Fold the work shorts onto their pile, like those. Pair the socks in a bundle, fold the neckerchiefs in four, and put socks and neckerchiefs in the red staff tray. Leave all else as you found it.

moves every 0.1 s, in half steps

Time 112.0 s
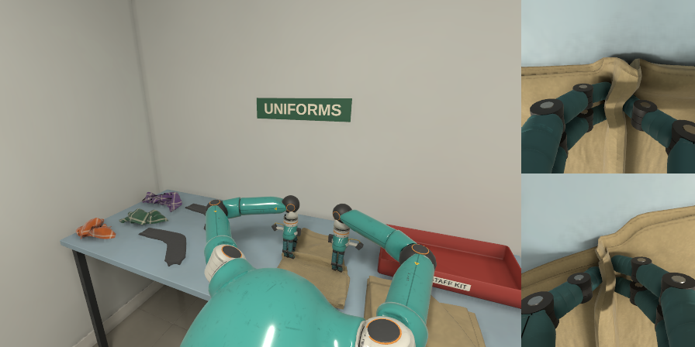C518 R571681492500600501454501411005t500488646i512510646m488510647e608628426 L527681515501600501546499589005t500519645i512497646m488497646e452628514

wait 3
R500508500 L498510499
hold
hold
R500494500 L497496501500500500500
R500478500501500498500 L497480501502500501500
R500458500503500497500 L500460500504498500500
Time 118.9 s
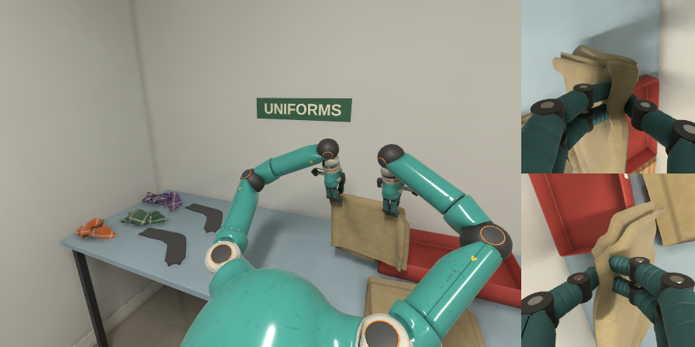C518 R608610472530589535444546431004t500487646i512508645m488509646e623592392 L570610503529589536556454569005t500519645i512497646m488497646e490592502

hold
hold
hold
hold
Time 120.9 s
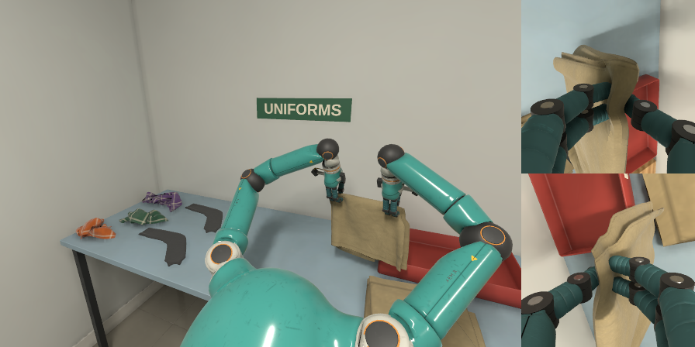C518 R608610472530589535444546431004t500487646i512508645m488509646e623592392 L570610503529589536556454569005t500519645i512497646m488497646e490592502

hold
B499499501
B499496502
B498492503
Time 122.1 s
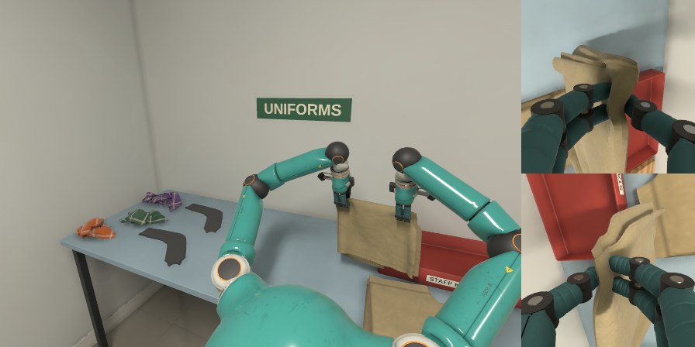C518 R614610461528589537448546428004t500487646i512508645m488509646e632592383 L574610490526589538552454572005t500519645i512497646m488497646e493592486

B490467515
B489465515
B488464516
B488463516
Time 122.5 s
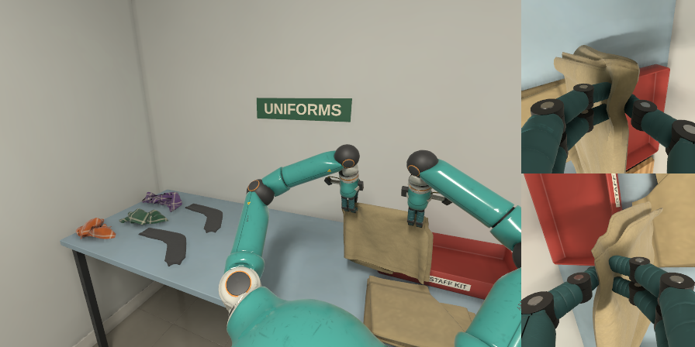C518 R619610453526589538452546426004t500487646i512508645m488509646e640592376 L577610480525589539548454574005t500519645i512497646m488497646e497592472

B488462517
B488461517
B488461518
B488461517
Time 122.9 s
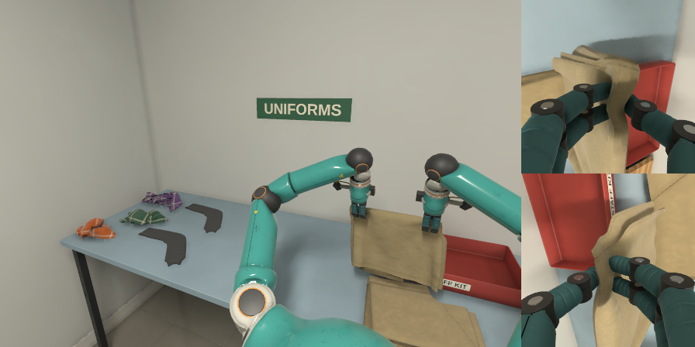C518 R624610445524589539455546424004t500487646i512508645m488509646e650592369 L581610471523589540545454577005t500519645i512497646m488497646e502592457

B487461517
B487461517
B488462517
B489463516
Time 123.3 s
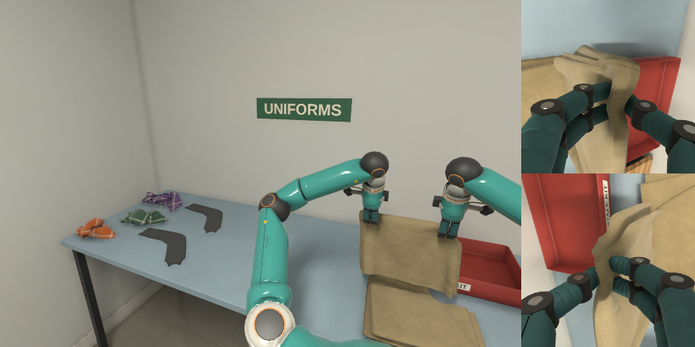C518 R631610435522589541459546421004t500487646i512508645m488509646e660592362 L586610458520589541540454579005t500519645i512497646m488497646e507592443

B489464516
B489466515
B490468514
B490470513
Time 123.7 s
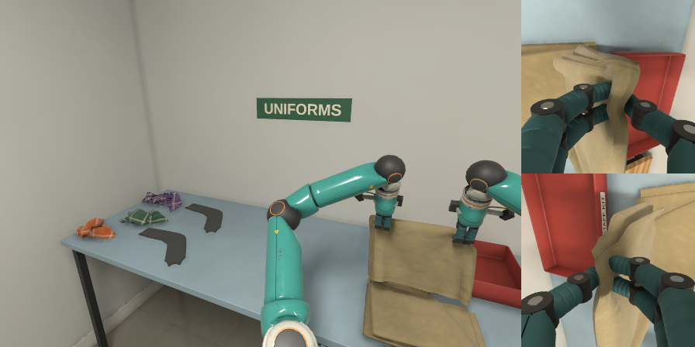C518 R636610429520589542463546420004t500487646i512508646m488509646e669592356 L591610449519589542537454581005t500519645i512497646m488497646e513592430

B491473512
B492475511
B493478510
B494481509
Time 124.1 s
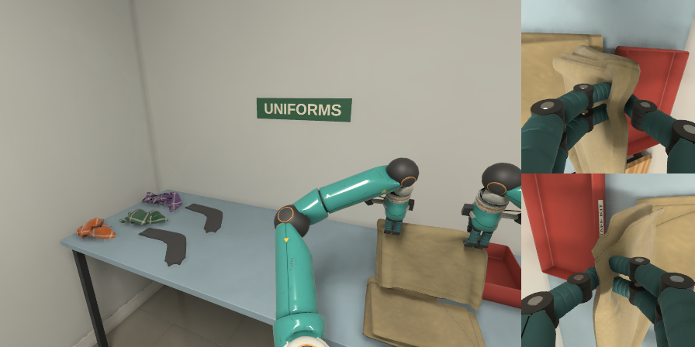C518 R641610424519589542466546418004t500487646i512508646m488509646e676592352 L595610443517589543534454582005t500519645i512497646m488497646e518592421

B495484507
B496487506
B497490504
B498493503
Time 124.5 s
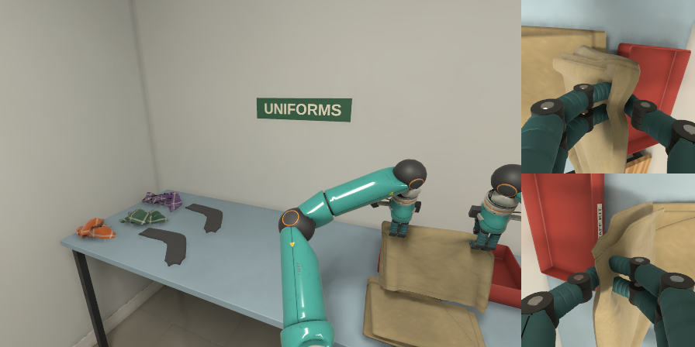C518 R643610422518589543467546418004t500487646i512508646m488509646e680592350 L597610440516589543533454582005t500519645i512497646m488497646e520592416

hold
hold
hold
hold
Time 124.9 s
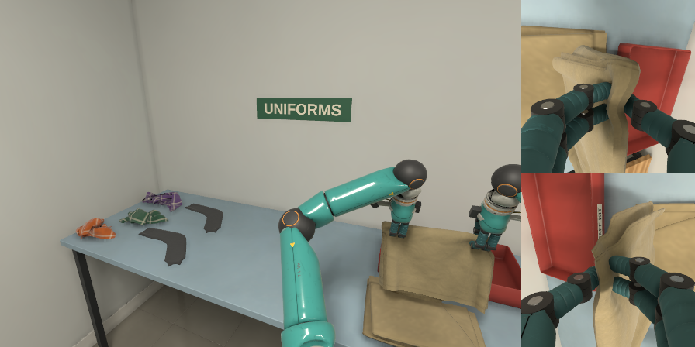C518 R643610422518589543467546418004t500487646i512508646m488509646e680592350 L597610440516589543533454583005t500519645i512497646m488497646e521592415

hold
hold
hold
hold
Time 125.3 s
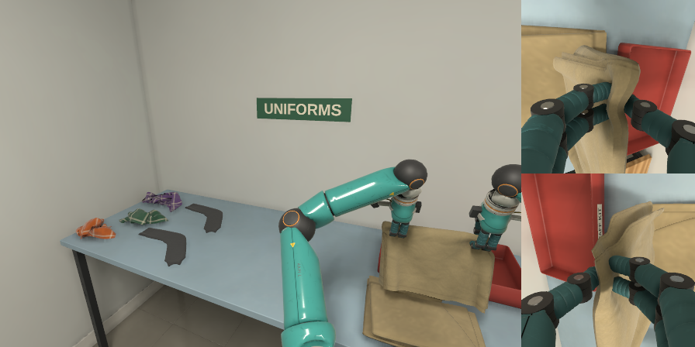C518 R643610422518589543467546418004t500487646i512508646m488509646e680592350 L597610440516589543533454583005t500519645i512497646m488497646e521592415

hold
hold
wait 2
R499500502 L499500502
R503500510 L503500510
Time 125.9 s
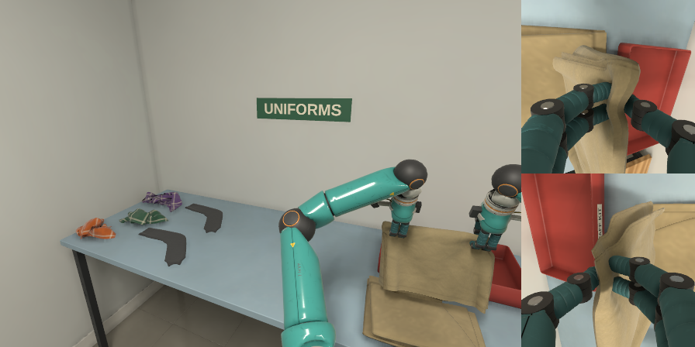C518 R643610422518589543467546418004t500487646i512508646m488509646e680592350 L597610440516589543533454582005t500519645i512497646m488497646e521592415

R507500520 L505500519
R511500532 L511500532
R514500542 L513500544503500499500
R513500548503500499500 L513500548
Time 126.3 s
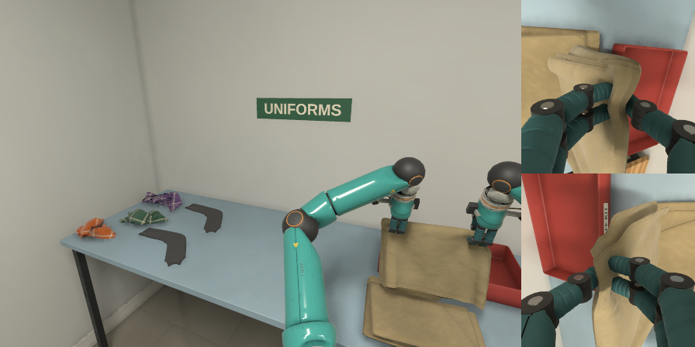C518 R645610428518589543467546418004t500487646i512508646m488509646e678593353 L599610447516589543533454582005t500519645i512497646m488497646e523593416

R513502548 L514500546
R514502546 L512500546
R514502546 L512500546503500499500
R512502546503498499500 L514502546503500497500
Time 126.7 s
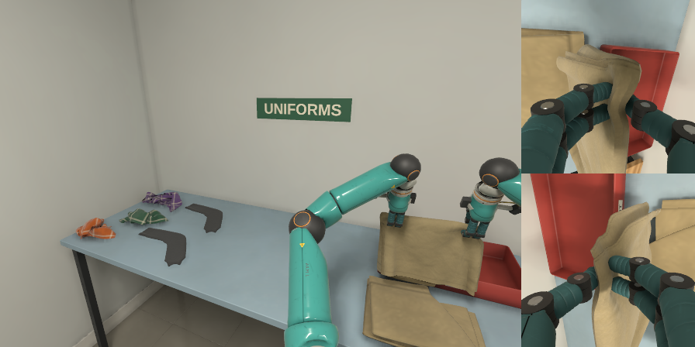C518 R648610439518588543467547418004t500487646i512508646m488509646e673594358 L602611457517588544533453582004t500519645i512497646m488497646e528594416

R512506546504498500500 L511504547
R513510544504500500500 L511508543503500497500
R511518539504500500500 L509514538505500498500
R504528517e508510501 L502528516
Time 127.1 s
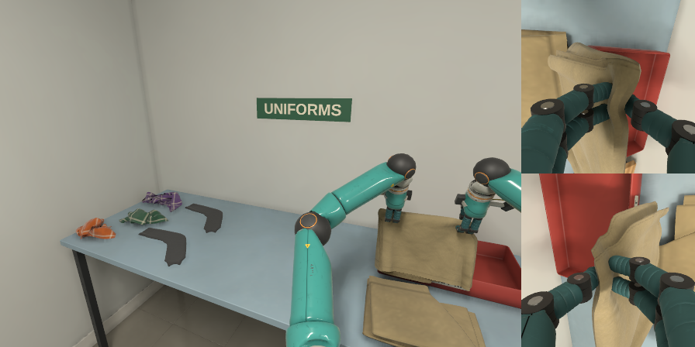C518 R650612447518587545468549419004t500487646i512508646m488509646e669596362 L604612466518587545532451581004t500519645i512497646m488497646e531596417

R496538494503500499500 L497538492503500499500
R492540477503500499500 L492540477
R489540472 L488540471
R488536470503500499500 L486536469503500499500
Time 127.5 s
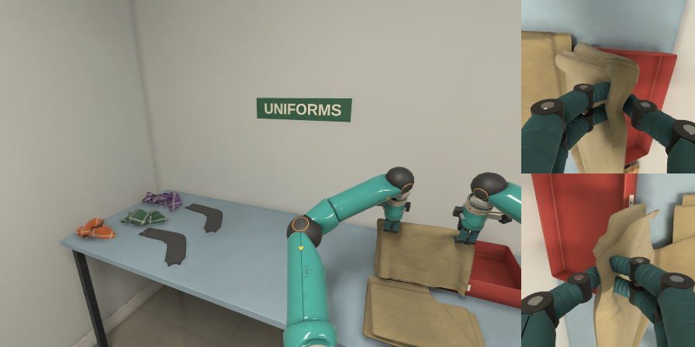C518 R649620446519586547468550420004t500487646i512508646m488509646e676599359 L603620464519586547532450580004t500519645i512497646m488497646e525600419

R485532466503500499500 L485532466
R485528462503500499500 L485530462503500499500
R487528463503500499500 L485530462503500499500
R486530464503500499500 L486530464503500499500
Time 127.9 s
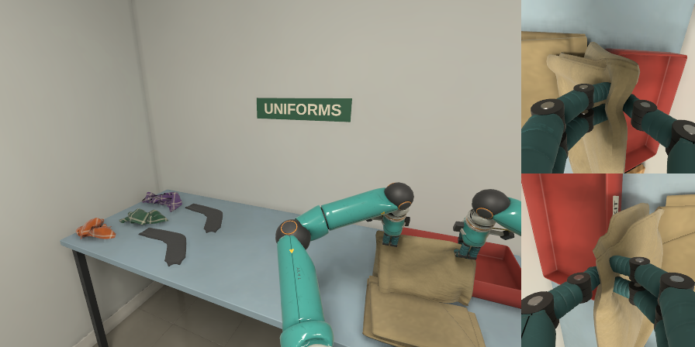C518 R646628437519585549469553421004t500487646i512508645m488509646e682602356 L600628456520585549531447579004t500519645i512497646m488497646e518603420

R485532466503500499500 L485532466503500499500
R487532467503500499500e520506482 L485534466503500499500
R487534467503500499500e517506483 L485534466503500499500e477506499
R488534465503500499500e517508485 L485534466503500499500e475504499
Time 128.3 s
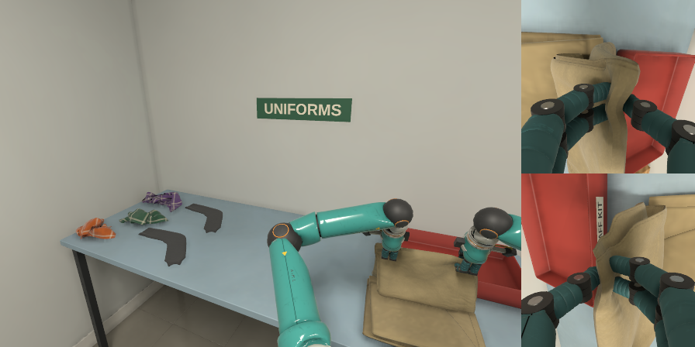C518 R643635430520584551469555422004t500487646i512508645m488509646e686604352 L597636448520583551531445578004t500519645i512497646m488497646e512605421

R487536467503500499500 L487534467
R486536469503500499500 L487536467503500499500
R486536469503500499500 L487536467
R487534467503500499500 L485536466503500499500
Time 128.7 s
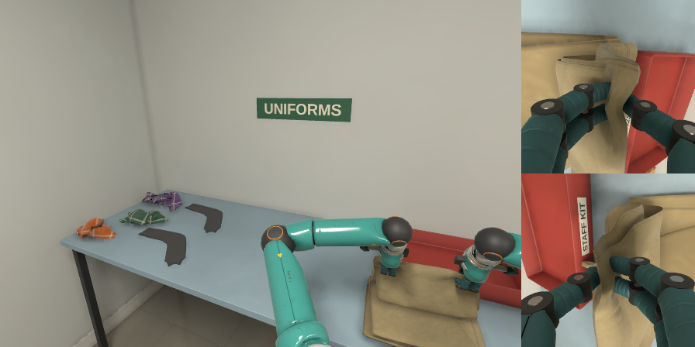C518 R640643423521582553470557423004t500487646i512508645m488509646e689607350 L594643441521582553530443576004t500519645i512497646m488497646e508607421

R489534468503500499500 L486536469503498499500
R488536470503500499500 L486536469503500499500
R486536469503500499500 L486536469503500499500
R487536467503500499500 L487536467503500499500
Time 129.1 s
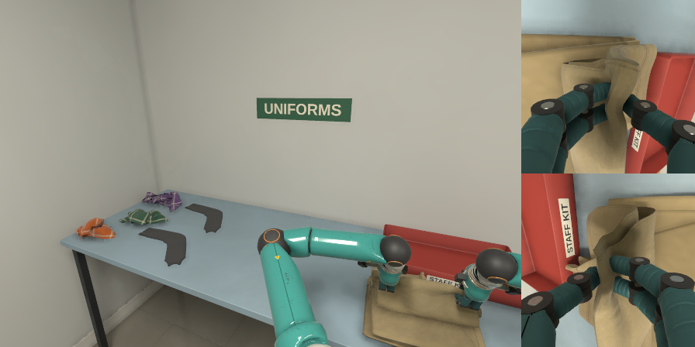C518 R637651416522581555470559425004t500487646i512508645m488509646e691609349 L591651434522581555530441575004t500519645i512497646m488497646e506610421

R489536468504500500500 L487534467504500500500
R488536470504500500500 L486536469503500499500
R486536469503500497500 L486536469503500499500e499508502
R486536469503500497500 L486536469503500499500e501508503
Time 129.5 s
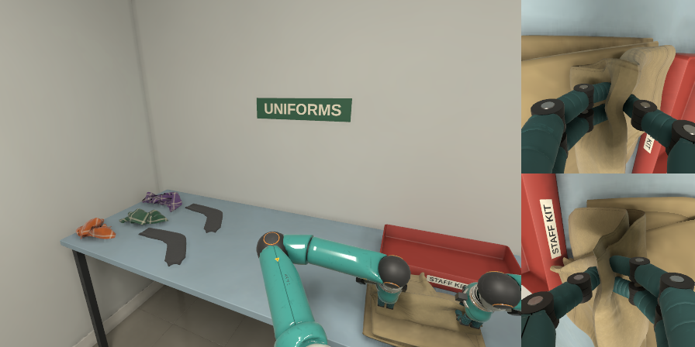C518 R635658410522579557471561427004t500487646i512508645m488508646e692612349 L589658428523579557529439574004t500519645i512497646m488497646e506613422

R488536470 L486536469503500499500e503510503
R489534472503500499500 L489534472503500499500
R490528477503500499500 L490528477503500499500
R492522482503500499500 L492522482503500499500
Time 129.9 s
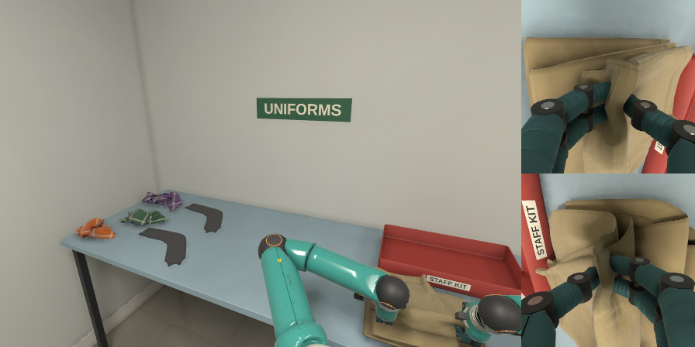C518 R632666403523577559472563428004t500487646i512508645m488508646e692616351 L586666421524577559528436572004t500519645i512497646m488497646e507615423

R494514487 L494516487
R498508493
L499502497
R500500500
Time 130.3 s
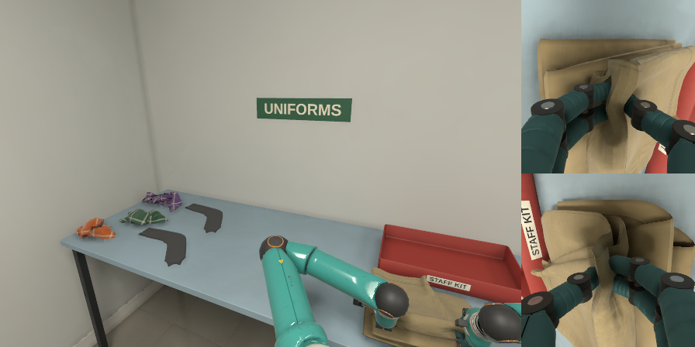C518 R632668401523577560472564428004t500487646i512508646m488508646e691617352 L585668419524577559528436571004t500519645i512497646m488497646e507616423

hold
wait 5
R499502497 L499500497
R498502495497500501500 L498500495497498501500
R497502490495500502500e499492497 L497502490494498504500
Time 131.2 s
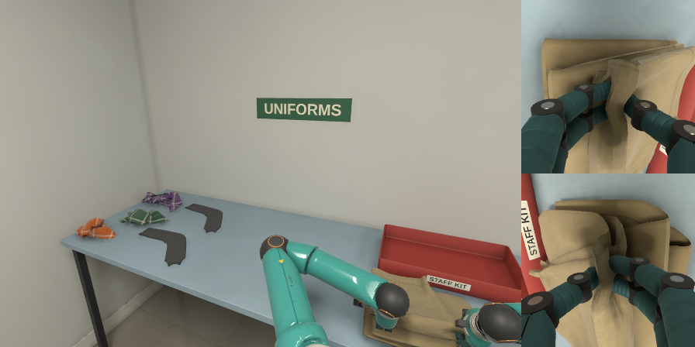C518 R631668400523578558472563427004t500487646i512508646m488508646e691617352 L585668419523578559528437572004t500519645i512497646m488497646e508616423

R498502488492500503500 L497502490492500503500
R498504488492500503500 L495502490492500503500
R497502492493500502500 L495504490493500502500
R498502493 L498502493495500502500
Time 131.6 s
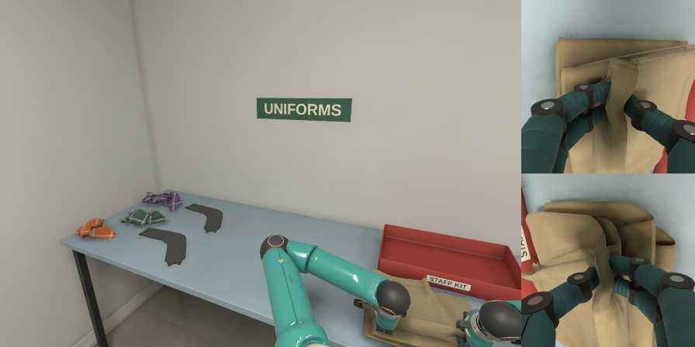C518 R631669398521581554471558424004t500487646i512508646m488508646e691615351 L584669416522581554530442576004t500519645i512497646m488497646e508616423

R500500496497500501500 L498502495
hold
hold
hold
R500502500500502500500t500516492i500491496m500490495 Lt500485495i500508496m500508496
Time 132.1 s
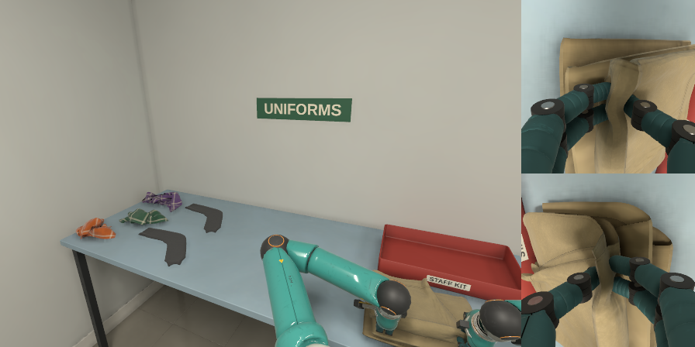C518 R631669398521582554470558424004t500487646i512508646m488508646e692615351 L584669416521582554530442576004t500519645i512497646m488497646e508616423

Rt500505496i500501499m500500498 L499500502t500494497i500496499m500496499
Rt500492499i500512501m500512500 Lt500504500i500482501m500482501
Rt500487500i500516501m500516501 L500500500498500499500t500508501i500478501m500478501
Rt500485501i500516501m500516501 Lt500510501i500479500m500479500
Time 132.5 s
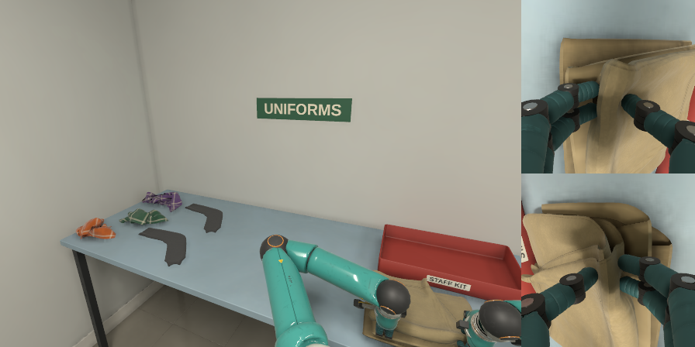C518 R631669398521582553470557424018t500482645i512517646m488517646e691615351 L584669416521582553530443576020t500521645i512484646m488484646e508616423

Rt500491500i500509500m500509500 Li500488500m500488500
Rt500497500i500503500m500503500 Lt500503500i500496500m500496500
R498500499 L498500499
R497500492495500502500 L497500492497500503500t500499500
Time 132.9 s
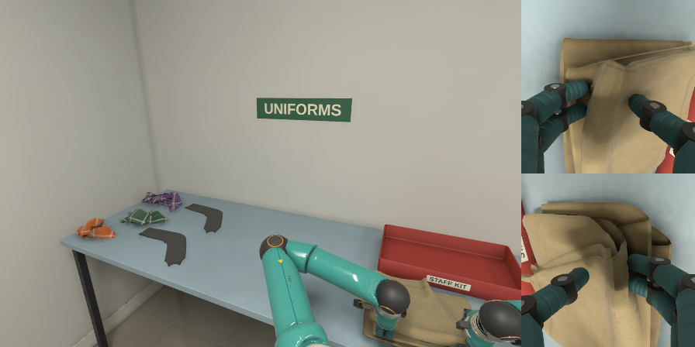C518 R631669398521582553470557424035t500473645i512526647m488526647e691615351 L584669416521582553530443576037t500528645i512473647m488473646e508616423

R494498483490500503500 L493498484491500505500
R489496474487500506500 L489496474485500505500
R485494468482500508500 L487494467480500507500
R488488470475500509500 L488488471477500510500
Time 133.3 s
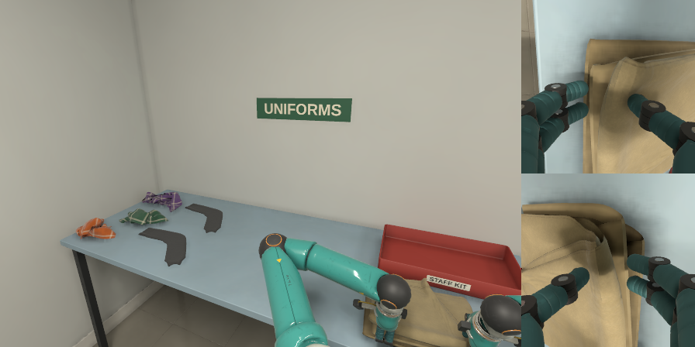C518 R628668392518587545467549419035t500474645i512525647m488525647e691614351 L582668410518588544532452582036t500527645i512474647m488474646e507614423

R494482478474500511500 L491482479474500511500
R495472490479500509500 L495472490480500507500e495480491
R497462497487498506500 L501462498487500506500e497476492
R499458502490500503500 L502458501490500503500e498480493
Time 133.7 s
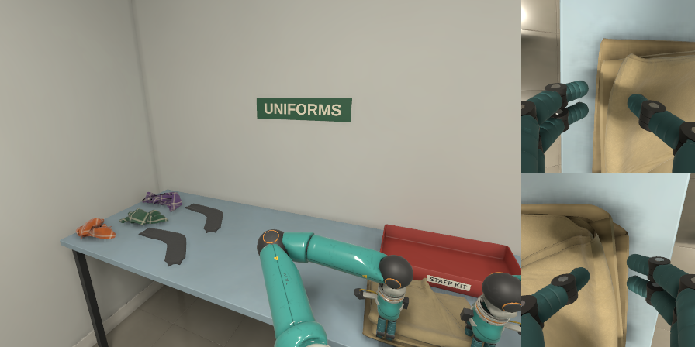C518 R627661389512594531465533412035t500474645i512525647m488525647e692611349 L581661407512595530535468588036t500527645i512474647m488474646e506611421

R501458503492500503500 L501458503492500503500e498480493
R501456503494500504500 L500458504495500502500
R503458503495500502500 L501458503495500502500
R502462505496500500500 L503462503495500502500
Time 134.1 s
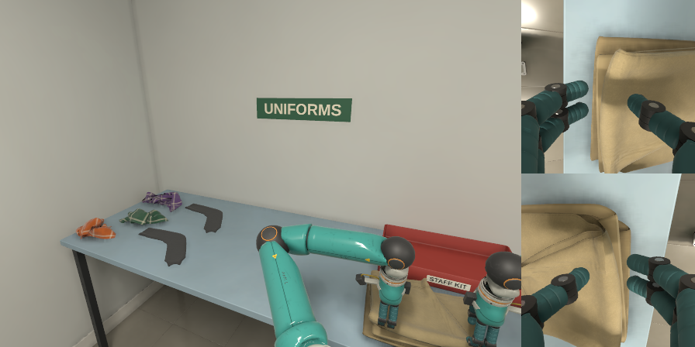C518 R627652390510596526464528411035t500474645i512525647m488525647e691607348 L581652408510596526535472589036t500527645i512474647m488474646e506607420

R501470503496500500500e495480496 L502468505
R501476503497500501500 L500476504497500501500
R501482503 L499482502
hold
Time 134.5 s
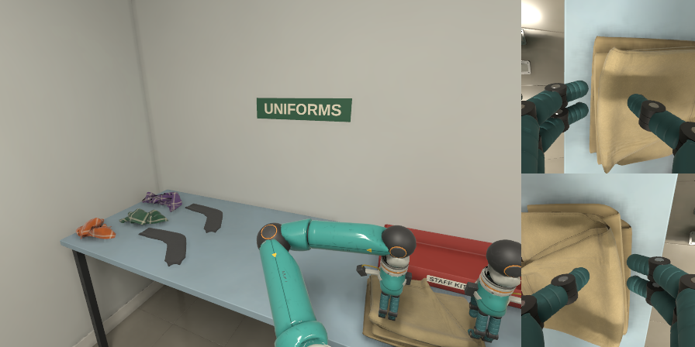C518 R628648390510596525464526410035t500474645i512525647m488525647e690604347 L581647409510597524535474590036t500527645i512474647m488474646e506604419

R500498500
hold
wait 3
B500502500
B500504499
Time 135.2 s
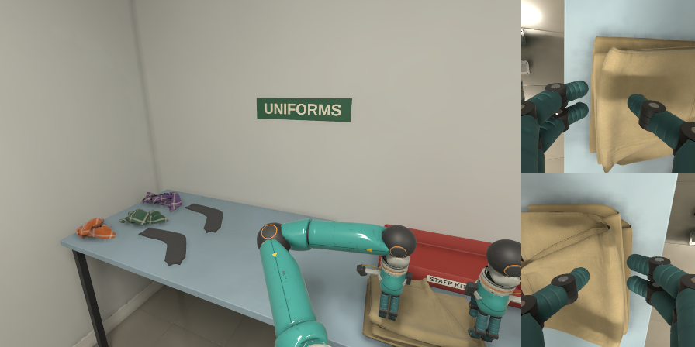C518 R627648390510596525464527410035t500474645i512525647m488525647e690604347 L581647409510597524535474590036t500527645i512474647m488474646e506604419

B500505498
B500506498
B500508499
B500509498
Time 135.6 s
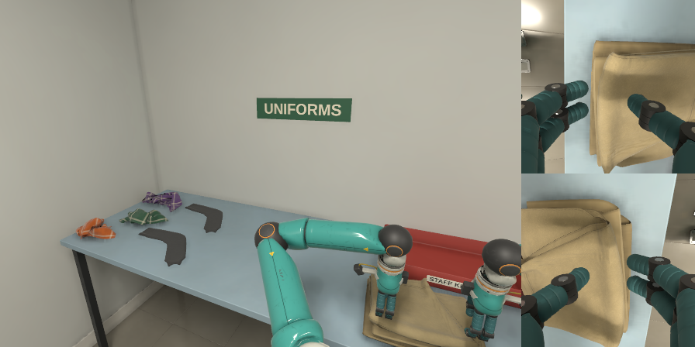C518 R625648391510596525464527411035t500474645i512525647m488525647e688604348 L579647409510597524536474590036t500527645i512474647m488474646e504604421

B500510498
B500511497
B500513497
B499514497
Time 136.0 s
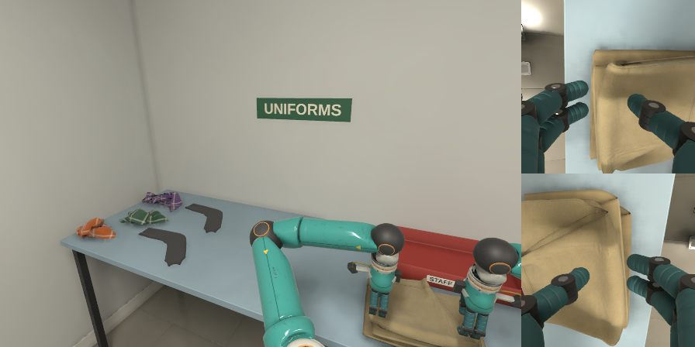C518 R622648392510596525463527411035t500474645i512525647m488525647e683604349 L575647411510597524537474589036t500527645i512474647m488474646e501604423

B499515497
B500516496
B500517496
B500518496
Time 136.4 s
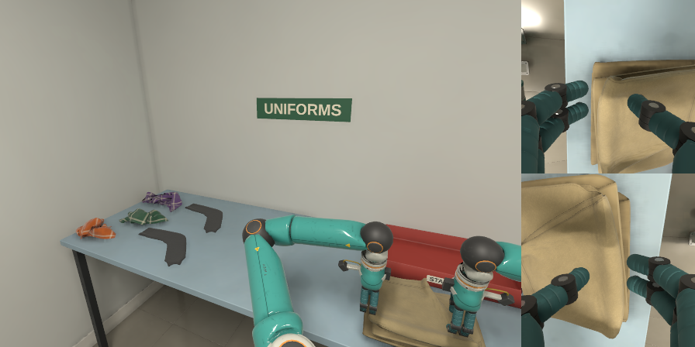C518 R616648394510596524462527411035t500474645i512525647m488525647e678604350 L570647414510597524538474589036t500527645i512474647m488474646e495604426

B500519495
B500520495
B500522495
B500523495
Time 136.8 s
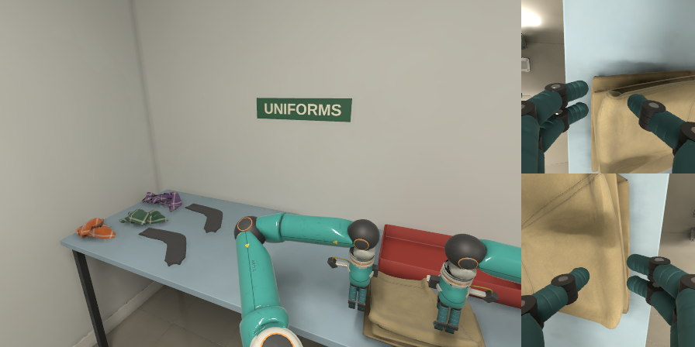C518 R609648397511596524461527412035t500474645i512525647m488525647e670604352 L564647417510597524539474588036t500527645i512474647m488474646e489604430

B500524494
B499525494
B499526494
B500527494
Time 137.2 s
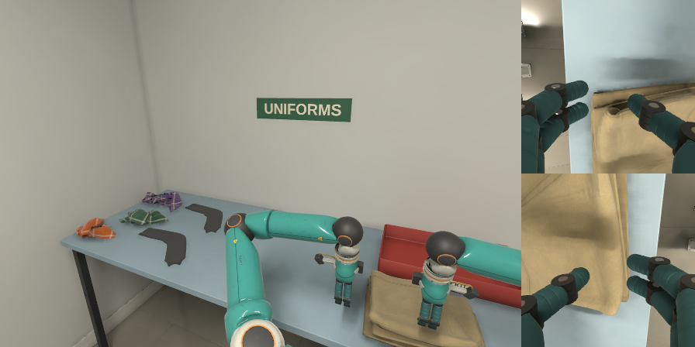C518 R601648400511596524459527413035t500474645i512525647m488525647e661604354 L555647421511597523540474588036t500527645i512474647m488474646e481604436

B500528493
B500528493
B500529493
B500530493
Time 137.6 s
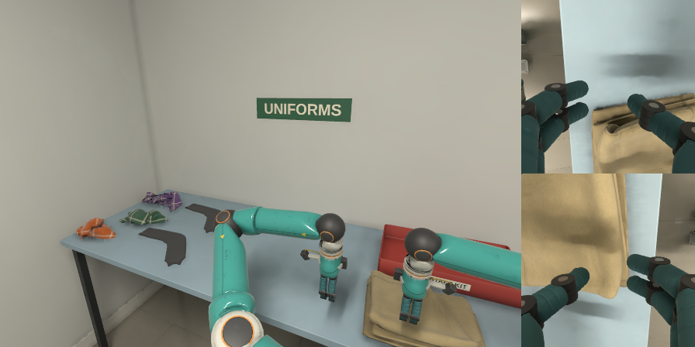C518 R592648404512596524457527413035t500474645i512525647m488525647e651604356 L547647426511597523542474587036t500527645i512474647m488474646e473604442

B500532492
B500533492
B499533492
B499533492
